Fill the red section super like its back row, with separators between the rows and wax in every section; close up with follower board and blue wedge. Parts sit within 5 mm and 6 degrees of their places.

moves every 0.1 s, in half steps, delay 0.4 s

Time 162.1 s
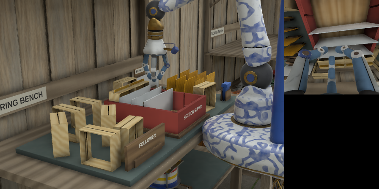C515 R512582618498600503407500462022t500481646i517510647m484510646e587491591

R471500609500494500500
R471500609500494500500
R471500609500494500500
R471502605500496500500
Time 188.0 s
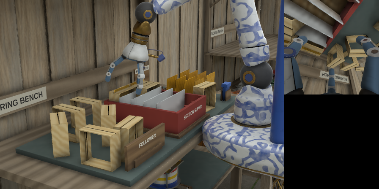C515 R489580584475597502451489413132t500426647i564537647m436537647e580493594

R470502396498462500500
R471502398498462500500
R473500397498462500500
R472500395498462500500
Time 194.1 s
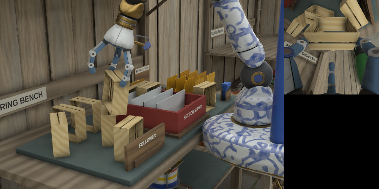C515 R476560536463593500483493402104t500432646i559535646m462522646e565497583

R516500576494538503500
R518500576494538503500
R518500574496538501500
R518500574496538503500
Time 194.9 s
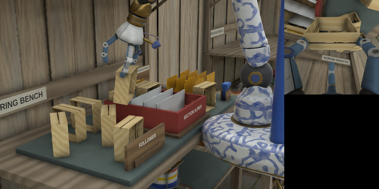C515 R482560568462592514434484427104t500432646i559535646m462522646e582492585

R516510587497512496500
R511516579497508493500
R503518560496504489500
R498512535497500493500
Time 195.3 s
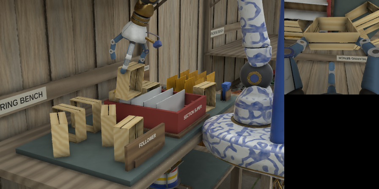C515 R486561582465591520418481445104t500432646i559535646m462522646e587491584

hold
hold
hold
hold
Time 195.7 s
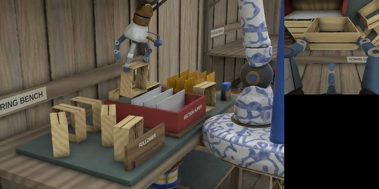C515 R488564598471594519414483451104t500432646i559535646m462522646e587491587

hold
R500502502502500502500
R499504506505502505500
R499506508507502507500
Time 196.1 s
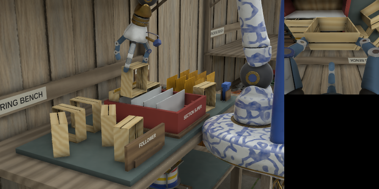C515 R488564600471594519414483451104t500432646i559535646m462522646e586491587

R501506504505500505500
R502508502503500504500
R504508499
R507508497
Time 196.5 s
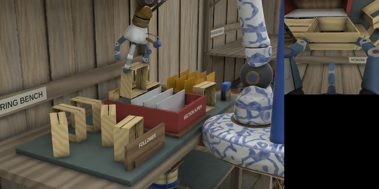C515 R488565601469593521414483451104t500432646i559535646m462522646e587491587

R508506499498500498500
R502506502497500496500
R497508507497500494500
R495510507497500494500
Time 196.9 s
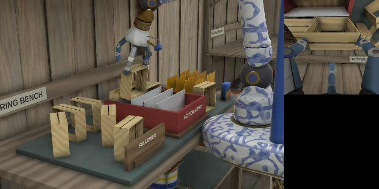C515 R488567601467592523415482451104t500432646i559535646m462522646e588490586

R495508507497500494500
R495506507497500494500
R493506507497500494500
R493508507497500494500
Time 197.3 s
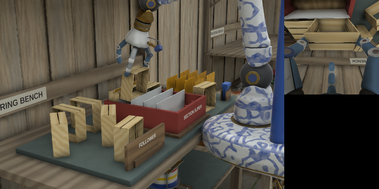C515 R489568601470593521414483452104t500432646i559535646m462522646e587491587

R495510505497500496500
R497510505497500496500
R496510503
R496510503500500498500
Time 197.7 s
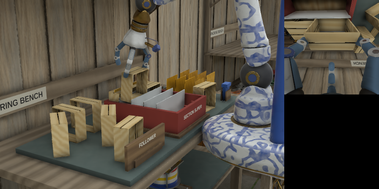C515 R488570603474595519414486452104t500432646i559535646m462522646e584491589

R498510502500500498500
hold
R500502500500500498500
hold
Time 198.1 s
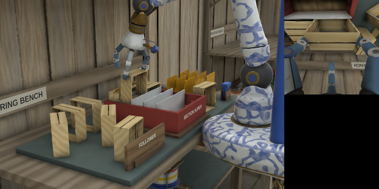C515 R487572603476595518413487452104t500432646i559535646m462522646e581492590

hold
R498512502
R498524502500500498500
R498536500497498496500
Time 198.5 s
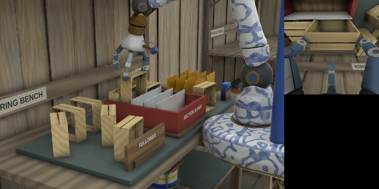C515 R487573603477596517413487452104t500432646i559535646m462522646e580492591

R498538500i486485501
R498540500e486506515
R500538500t499509501i489490501
R500530502t500503501i497496501
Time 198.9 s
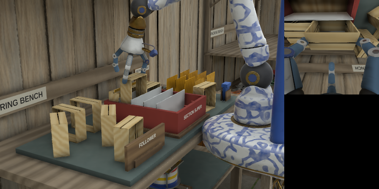C515 R486576604477596517413488452104t500432646i559535646m462522646e579493592

R500518500t500499500i501500500
R500508500t500499500i502500500m499501500
Rt500499500i502500500m498501500
Rt500498500i502500500m497502500
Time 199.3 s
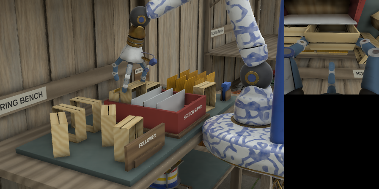C515 R486585604478596516413488452104t500432646i558536646m462522646e576494594

Rt500496499i505501500m493504500
Rt500494500i508504501m484509501
Rt500494500i509504500m478513500
Rt500498501i504502501m482511500
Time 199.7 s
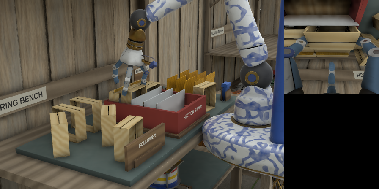C515 R486587604478596516413488452108t500429646i560537646m461522646e575494595

Rt500502501i499499501
Rt500503501i497498501
Rt500503500i496498500
Rt500503500i496498500
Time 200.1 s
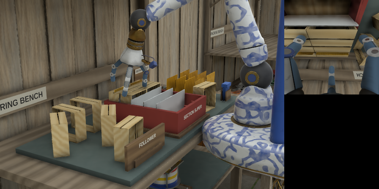C515 R486586604478596516413488452134t500422646i570541646m443533647e575494595

Ri497498500
Rt500503501
hold
R500498500
R497484496
R493468493500496500500t500501500
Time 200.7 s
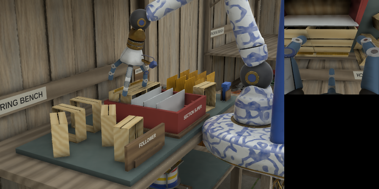C515 R486586604478596516413489452132t500426646i564537647m437537647e575494595

R482466481500490500500t500499500
R469476467498482500500
R457488457498476500500
R452494452500470500500
R447500445500466500500
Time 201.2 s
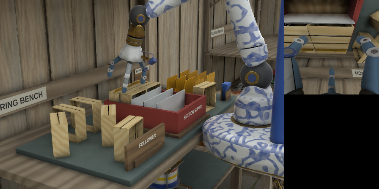C515 R485582603478596516414489450131t500428647i564537647m437537647e575494594

R442500438500464500500
R437500436498464500500
R437500436498462500500
R437502436498462500500
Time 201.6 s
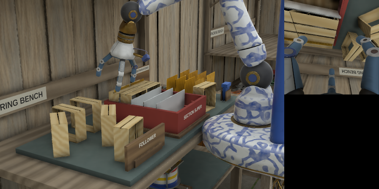C515 R477580595476596511423489437132t500426647i564537647m437537647e570496595

R437502436500462500500
R437500434500464500500
R439500436498464500500
R450500448498470500500
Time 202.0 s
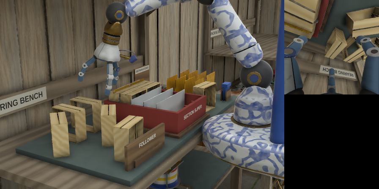C515 R463580580475597503445488417132t500426647i564537647m437537647e558502597

R460502459498476502500
R477500476
R493498493500496502500
hold
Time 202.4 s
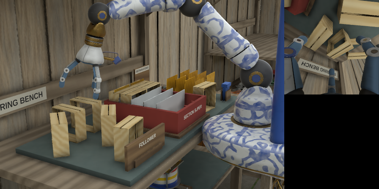C515 R451580566476597496469488406132t500426647i564537647m437537647e544512594

hold
R500500500
B500506500
B500515500
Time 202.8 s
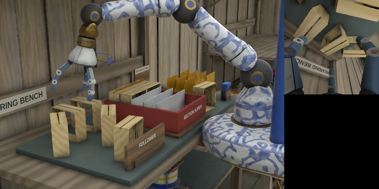C515 R447580562476597494476488404132t500426647i564537647m437537647e539517592

B500525500
B500533501
B500540501
B500544500
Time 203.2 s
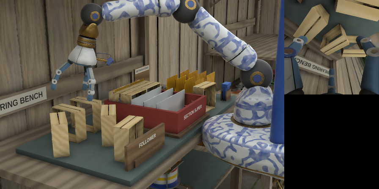C515 R446580561475597494476488404132t500426647i564537647m437537647e539517592

B500545500
B500542500
B500537500
B500530500
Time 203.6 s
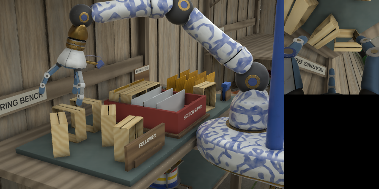C515 R438580548476597494476488404132t500426647i564537647m437537647e532517580

B500520500
B500509500
R503498504
hold
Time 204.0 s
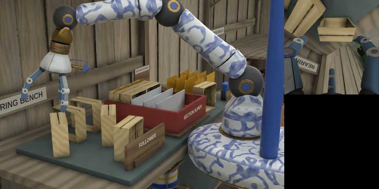C515 R430580533476597494476488404132t500426647i564537647m437537647e523517565

hold
hold
R500510502
R500520502
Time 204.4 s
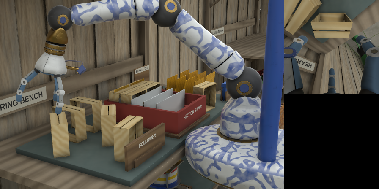C515 R428580530476597494476488404132t500426647i564537647m437537647e520517560

R500526502
R500526500
R500524502
R502524502
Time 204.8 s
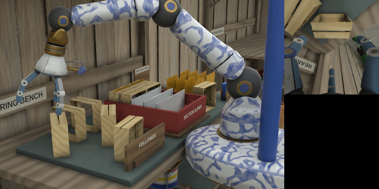C515 R428581530476597494476488404132t500426647i564537647m437537647e520517561

R502526502
R500524500
R500520500
R500516500t500503500i498499500m501499500
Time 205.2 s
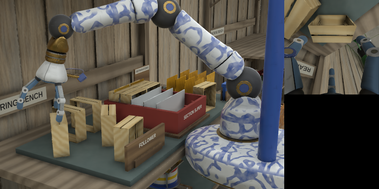C515 R428587531476597494476488404132t500426647i564537647m437537647e520518561

R500510500t500508500i493496500m506496500
Rt500511500i490494500m509494500
Rt500505500i499499500m509494500
R500500502t500496500i503500500m509495500
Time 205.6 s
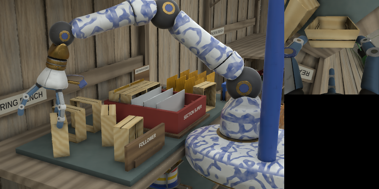C515 R428591531476597494476488404132t500426647i564537647m437537647e519518562

Rm509495500
Rt500499500i498498501m500501500
Rt500507500i491494501m503498500
Rt500512501i486492502m507496500
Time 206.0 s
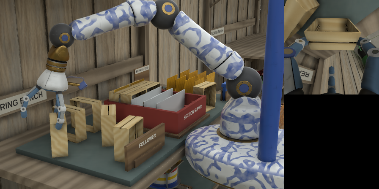C515 R428593531476597494476488404119t500432647i560537646m445532647e519519562

Rt500512501i485491502m511494500
Ri488489502
Rt500512501i488486501m506496500
hold
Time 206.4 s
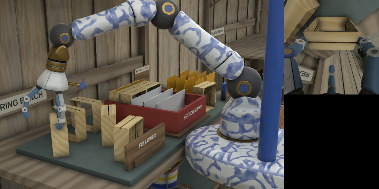C515 R428593531476597494476488404114t500431647i559536647m451528647e519519562

hold
Ri490485501
R502496500
R500474500i490484501
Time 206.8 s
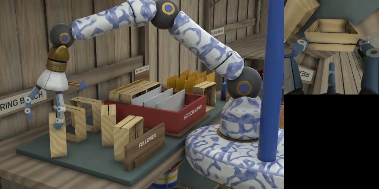C515 R428593531476597494476488404104t500433647i556537647m461523647e519519562

R500450500
R500430500
R500420500500502500500
R504418497502502502500
R509422494505500505500
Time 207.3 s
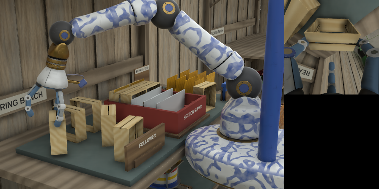C515 R428591531476597494476488404103t500433647i557537647m462522647e519518562

R517428491509500515500i490484501
R525436491512500522500
R534450506512504518500
R541468525506510509500
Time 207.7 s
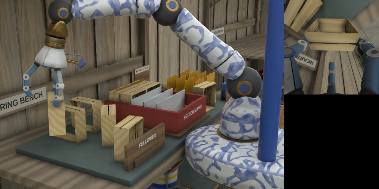C515 R428573531475597495476489404103t500433647i557537647m462522647e521516560

R554484551498518502500
R568492569496522501500
R576496579496524501500
R578498581496524501500
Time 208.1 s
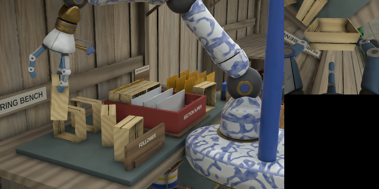C515 R434561531463593503475493403104t500433647i558536647m462522647e532506558

R576498579498524500500
R578498579498524500500
R578498579498524500500t499512501i490484501
R578498579498526500500
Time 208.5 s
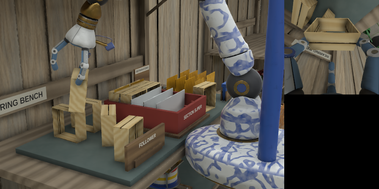C515 R448560545462592506460490409104t500433647i558536647m462522647e548497560

R578492579496526501500
R575486578496524501500
R575486578498524500500
R577490577498524500500
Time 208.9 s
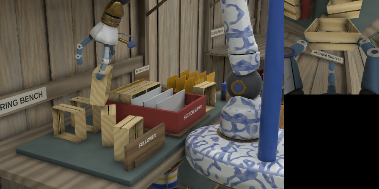C515 R464560562462592511445487417104t500433647i559536646m462522647e566491557

R577496577498524500500
R577498577498524500500
R578500579498526500500
R580500579498524500500
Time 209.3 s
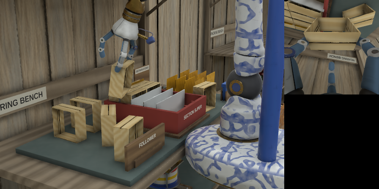C515 R480557579462591516431484429104t500433647i559535646m462522647e580490549

R580500579498520498500e513504481
R577500577498514498500e506502487
R567504577497508493500
R559508575494504489500
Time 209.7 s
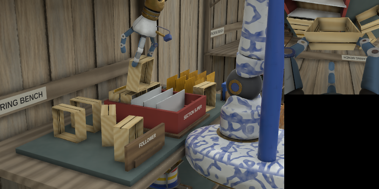C515 R496557595464591520420481443104t500433647i559535646m462522647e588490543

R535524555496502489500
R515536528499500492500
R504526509
R502510502
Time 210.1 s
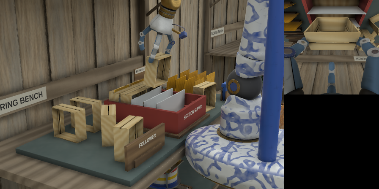C515 R511557612468592520415482450104t500433647i559535646m462522647e590491541

hold
hold
R498500500
R494500501502500502500
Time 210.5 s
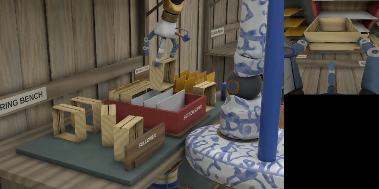C515 R515563617472594519415484450104t500433647i559535646m462522647e586490546

R491502504503500504500
R491502504505500503500
R493504503505500503500
R496506501503500504500
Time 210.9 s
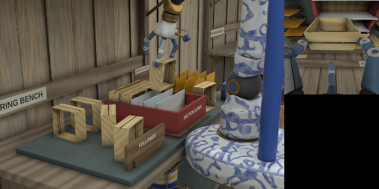C515 R515563617472594519415485450104t500433647i559535646m462522647e586490546

R500510498
R504510497
R507508497
R506506497500500498500
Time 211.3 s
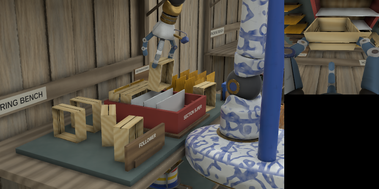C515 R513564618470593522415484450104t500433647i559535646m462522647e586490546

R500506500497502496500
R494508503497502494500
R493510505497500494500
R493508505497500494500
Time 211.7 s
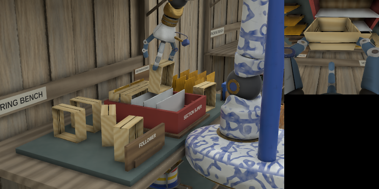C515 R514566617469593522415484450104t500433647i559535646m462522647e587490545

R493506505497500494500
R491506506497500494500
R493508503497500494500
R494510503497500496500
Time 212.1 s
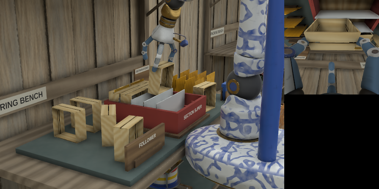C515 R513568618473594520414486451104t500433647i559535646m462522647e585490547

R496510503498500498500
R496510503498500498500
R496510503
R498508500500500498500
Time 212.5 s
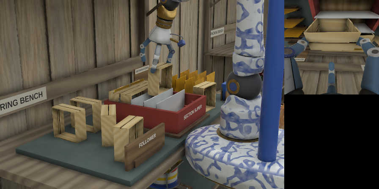C515 R511569619477596518414488451104t500433647i560535646m462522647e582489551

R500504500
hold
hold
R503514506498500498500
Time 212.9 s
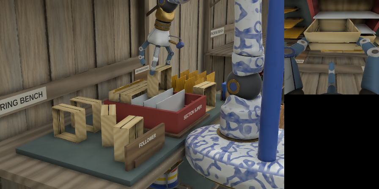C515 R510571619477596517413488451104t500433647i560535646m462522647e580489553

R504530509497500494500
R502542510
R501548504
R502552500500500498500i487484502
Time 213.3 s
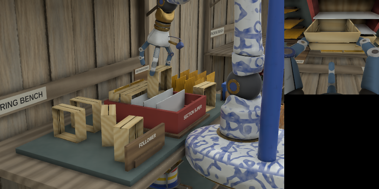C515 R511572619478596517413489451104t500433647i560535646m462522647e580489553

R500550500t500509501i489490502
R500540500500500500500t500503501i497496501
R500524500t500499500i501500500m499500500
R500512500t500499500i502500500m498501500
